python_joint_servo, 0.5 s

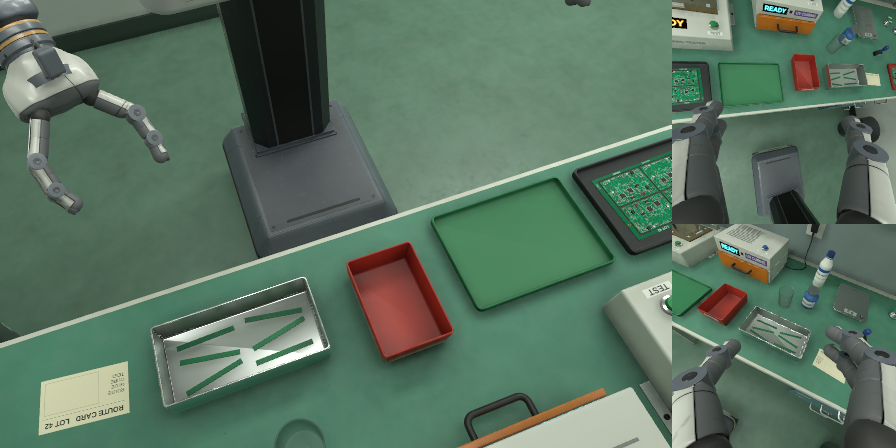R joints 34 100 32 42 -68 20, 604 -354 1151, 75 26 -61, 44 -88 17, 94, tips 0 -58 146, 12 53 147, -12 53 147. L joints 14 116 26 25 -90 76, 559 187 1223, 49 -32 -81, -19 -95 26, 126, tips 0 75 145, 12 -74 147, -12 -74 147. Torso joints 715. Camera 1009 -219 1614, -48 15 -87, 34 94 -2
right.servo_j([0.586, 1.742, 0.032, 0.741, -1.195, 0.356])
right.gripper.move(0.094)
right.move_thumb(0.000, -0.058, 0.146)
right.move_index(0.012, 0.053, 0.147)
right.move_middle(-0.012, 0.053, 0.147)
left.servo_j([0.240, 2.028, 0.026, 0.442, -1.569, 1.319])
left.gripper.move(0.126)
left.move_thumb(0.000, 0.075, 0.145)
left.move_index(0.012, -0.074, 0.147)
left.move_middle(-0.012, -0.074, 0.147)
torso.move(0.715)

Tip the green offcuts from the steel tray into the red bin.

right.servo_j([0.532, 1.539, 0.065, 0.703, -0.905, 0.484])
right.gripper.move(0.061)
right.move_thumb(0.000, -0.043, 0.146)
right.move_index(0.012, 0.032, 0.147)
right.move_middle(-0.012, 0.032, 0.147)
